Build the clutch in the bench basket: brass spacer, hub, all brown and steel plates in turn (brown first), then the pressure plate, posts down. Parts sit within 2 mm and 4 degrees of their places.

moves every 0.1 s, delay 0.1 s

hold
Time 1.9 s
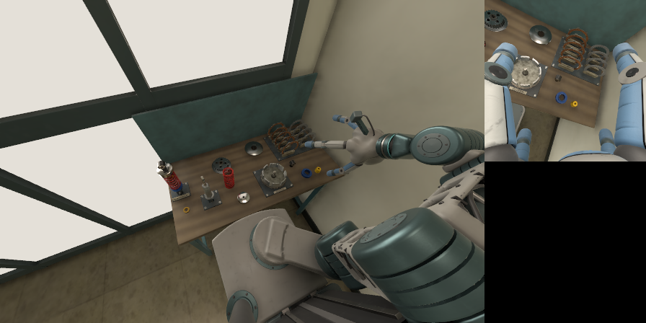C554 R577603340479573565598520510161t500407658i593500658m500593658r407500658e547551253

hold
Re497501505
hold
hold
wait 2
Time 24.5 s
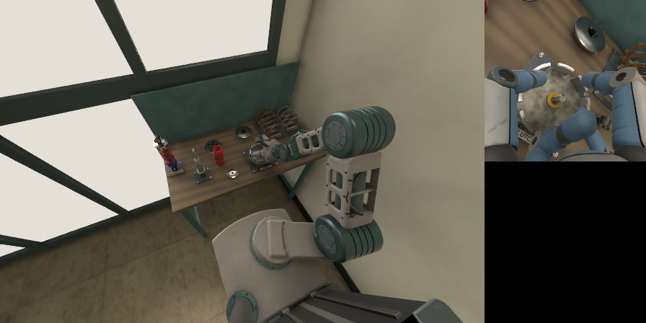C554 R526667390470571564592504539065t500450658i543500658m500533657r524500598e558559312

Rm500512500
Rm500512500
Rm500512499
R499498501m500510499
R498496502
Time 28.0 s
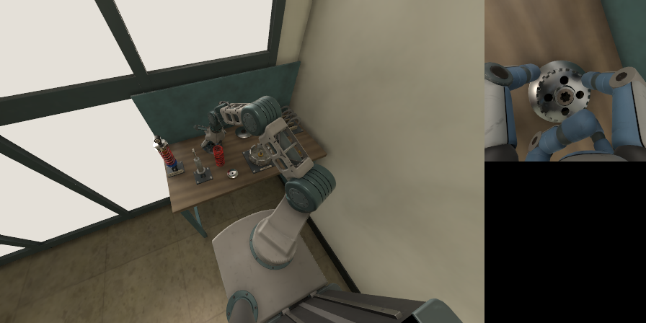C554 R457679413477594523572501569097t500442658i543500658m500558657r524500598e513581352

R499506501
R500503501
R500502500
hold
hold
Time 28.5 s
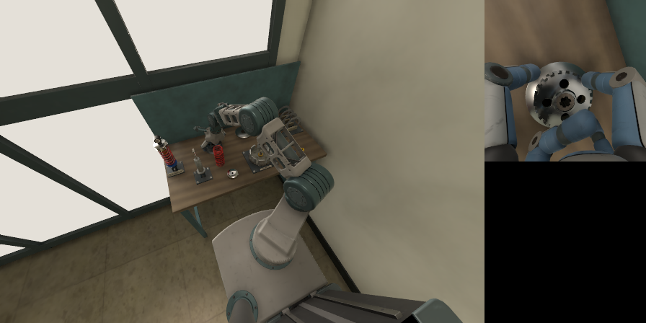C554 R456682414477594523572501569097t500442658i543500658m500558657r524500598e512582353

hold
Rt500509500m500488501
hold
Rm500488501
Rm500487500
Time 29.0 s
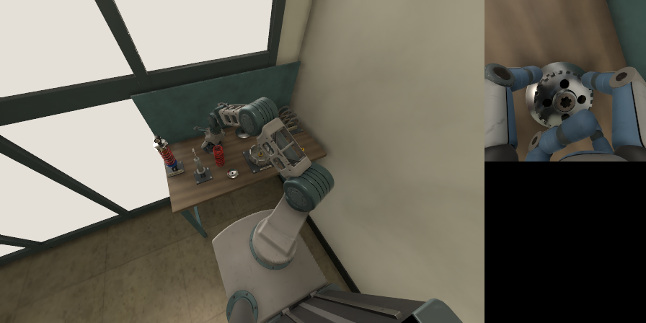C554 R456682414477594523572501569084t500448658i543500658m500551658r524500598e512582353

Rm500486499
Rt500504499
Rt500507498
Rt500510498
Rt500513497
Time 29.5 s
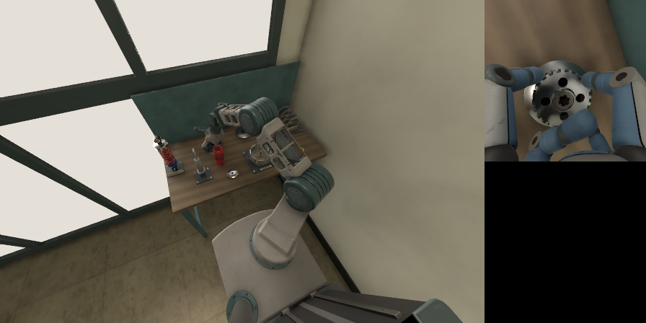C554 R456682414477594523572500569080t500447658i543500658m500546659r524500598e512582353

Rt500515497
hold
hold
hold
R501498500
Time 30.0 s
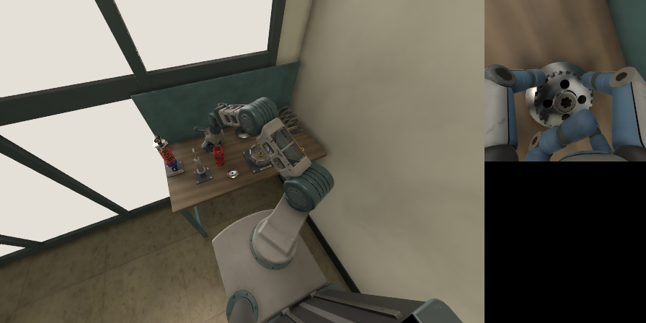C554 R456682414477594523572500569079t500451657i543500658m500549660r524500598e512582353

R501496500
R501490500
R503483501502500502500
R512478502506502505500
R524476503509503509500
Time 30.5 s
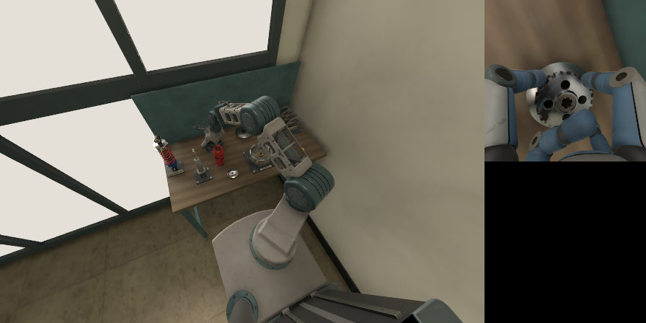C554 R457678414476594524572500569079t500453657i543500658m500550660r524500598e514580351

R537477505513504513500
R546480505517505515500
R551481501516506514500e545488469
R552481496513507511500e540490469
R552481492508507506500
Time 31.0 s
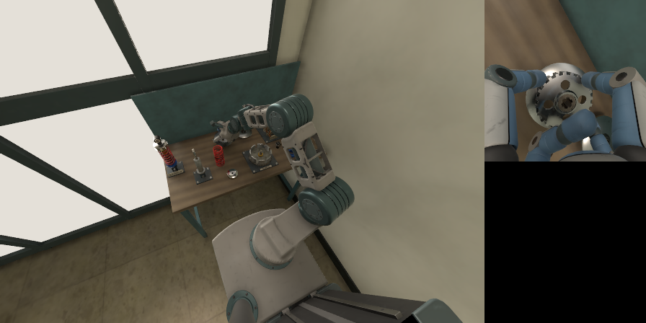C554 R476667416460578548577500563079t500453657i543500658m500550660r524500598e534571338

R551481487503507503500
R550481485499507500500
R550482482497508498500
R546486478492507495500
R543491475488507493500
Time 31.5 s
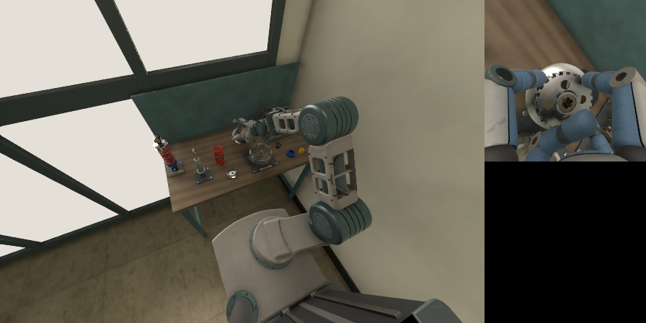C554 R500658411463573558584501554079t500453656i543500658m500550660r524500598e549562323

R540498472483507491500
R536504470479507490500
R527508474481505491500
R518510481485504492500
R510510489491502495500
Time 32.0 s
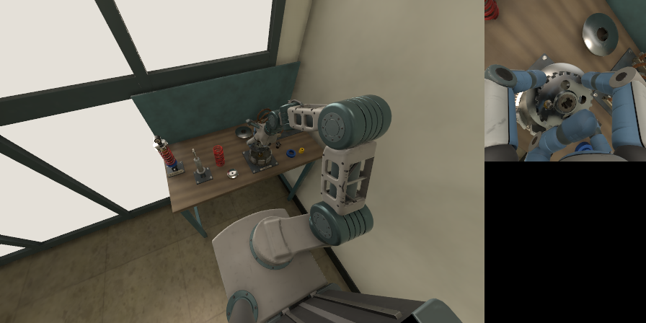C554 R522657396480589540590501543079t500453656i543500658m500550660r524500598e555556315

R504507496495501498500e499505503
R502504499498500499500
hold
hold
R499501499500501499500
